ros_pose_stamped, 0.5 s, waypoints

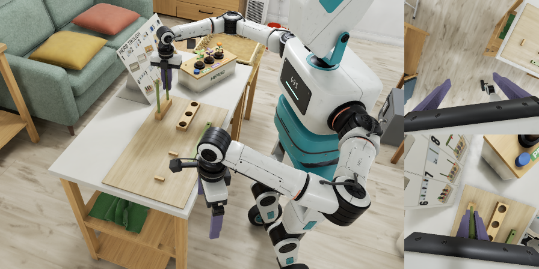R 503 -465 920, 0 0 -100, -93 37 0, 12. L 504 327 1088, 0 0 -100, 0 -100 0, 128. Base. Camera 660 810 1874, -18 -69 -70, -98 22 4
right_pose: {position: {x: 0.5030, y: -0.4648, z: 0.9195}, orientation: {x: -0.559, y: 0.829, z: 0.001, w: 0.002}}
right_gripper: {position: 0.0115}
left_pose: {position: {x: 0.5044, y: 0.3269, z: 1.0879}, orientation: {x: 1.000, y: 0.001, z: 0.000, w: 0.000}}
left_gripper: {position: 0.1280}
base: {forward: 0.0000, left: 0.0000, turn_left: 0.000}

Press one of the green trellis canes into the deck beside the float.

right_pose: {position: {x: 0.4923, y: -0.4842, z: 0.9934}, orientation: {x: -0.559, y: 0.829, z: 0.001, w: 0.002}}
right_gripper: {position: 0.0000}
